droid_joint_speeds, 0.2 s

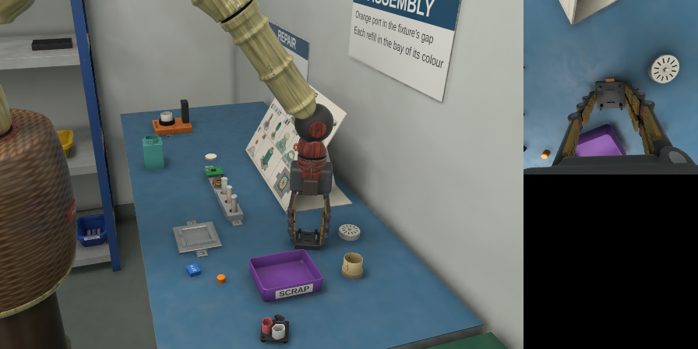R joints 0 57 21 66 0 35 102, 727 4 28, 1 0 -100, 98 -21 1, 57. Torso joints 365. Base. Camera 505 -951 670, 10 89 -45, 99 -11 1

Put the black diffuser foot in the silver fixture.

[-0.01, -0.27, 0.05, 0.23, -0.01, 0.00, -0.21, 0.60, 0.000, 0.000, 0.000, 0.00]
